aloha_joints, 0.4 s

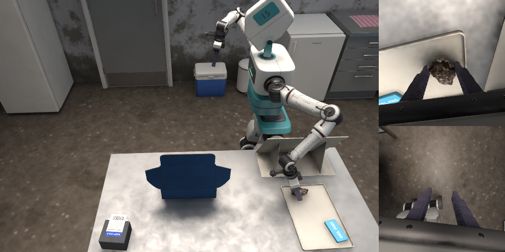R joints 140 58 -109 126 -63 94 -101, 346 -240 335, 14 -4 -99, -26 -97 0, 50. L joints 75 130 -119 107 76 -71 -22, -41 607 23, -40 2 -91, -5 -100 0, 61. Torso joints 393. Base. Camera 521 1534 1333, 0 -75 -66, -100 1 -2
[1.317, 2.276, -2.071, 1.870, 1.330, -1.240, -0.377, 0.47, 2.449, 1.011, -1.906, 2.198, -1.104, 1.633, -1.758, 0.39, 0.393, 0.000, 0.000, 0.000]

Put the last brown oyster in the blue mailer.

[1.317, 2.276, -2.071, 1.870, 1.330, -1.240, -0.377, 0.43, 2.449, 1.011, -1.906, 2.198, -1.104, 1.633, -1.758, 0.39, 0.393, 0.000, 0.000, 0.000]
